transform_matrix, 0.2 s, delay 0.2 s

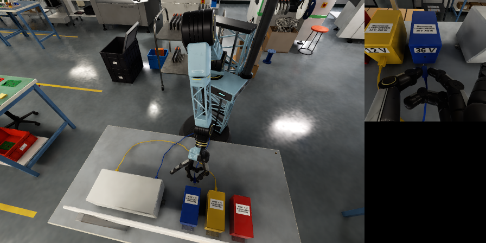R 692 305 865, 69 31 -66, 41 -91 0, 10, tips 0 -18 173, 30 126 156, 0 15 178, -30 -25 119. Base. Camera 947 438 1712, -48 -40 -78, -62 78 -2
matrix: 0.601 0.408 0.687 0.692 0.268 -0.913 0.308 0.305 0.753 -0.001 -0.658 0.865; gripper: 0.010; thumb: 0.000 -0.018 0.173; index: 0.030 0.126 0.156; middle: 0.000 0.015 0.178; ring: -0.030 -0.025 0.119
base: 0.000 0.000 0.000

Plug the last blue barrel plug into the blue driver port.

matrix: 0.614 0.360 0.703 0.698 0.236 -0.933 0.271 0.308 0.753 -0.001 -0.658 0.864; gripper: 0.000; thumb: 0.000 -0.014 0.171; middle: 0.000 0.009 0.176
